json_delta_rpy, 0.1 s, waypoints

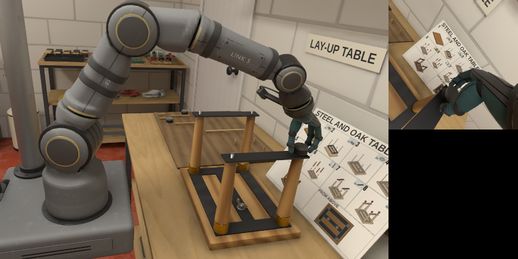R 582 -50 260, -2 -2 -100, 99 13 -2, 41, tips 13 13 105, 20 65 105, 5 66 105. Base. Camera 124 -592 571, 29 87 -40, 96 -28 9

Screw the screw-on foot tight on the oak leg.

{"arm": {"position": {"x": 1.8, "y": -0.9, "z": 2.9}, "rotation": {"roll": 1.1, "pitch": -0.9, "yaw": 36.0}, "grip": 0.45, "thumb": {"thumb_x": 0.0, "thumb_y": 4.0, "thumb_z": 0.0}, "index": {"index_x": 0.0, "index_y": -4.0, "index_z": 0.0}, "middle": {"middle_x": 0.0, "middle_y": -4.0, "middle_z": 0.0}}}
